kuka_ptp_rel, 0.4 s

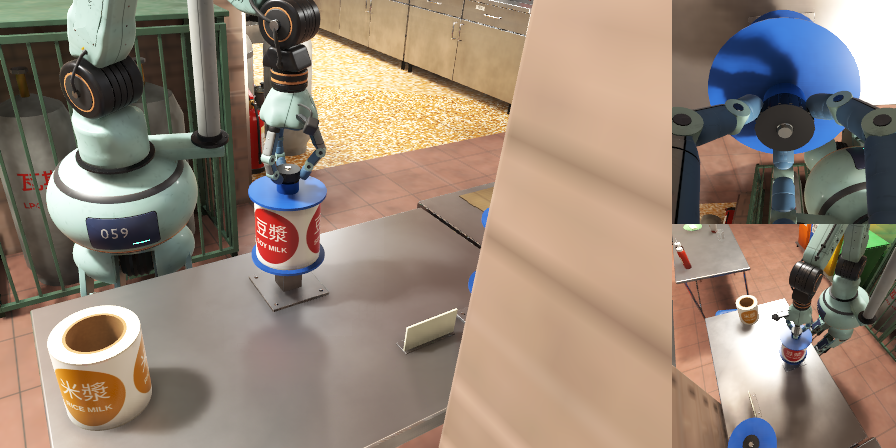R joints -45 13 105 -6 57 159, 312 314 253, -1 -1 -100, -34 -94 1, 39, tips 0 -27 146, 24 14 146, -24 13 147. Torso joints 279. Camera 1162 130 659, -82 27 -51, 29 96 4

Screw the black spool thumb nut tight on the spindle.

PTP_REL {A1 0.15, A2 -0.03, A3 0.07, A4 0.34, A5 -0.19, A6 6.54}
GRIP(46.5)
SET_thumb({thumb_x 0.0, thumb_y -6.2, thumb_z 0.9})
SET_index({index_x 5.8, index_y 2.9, index_z 1.0})
SET_middle({middle_x -5.7, middle_y 3.0, middle_z 1.1})
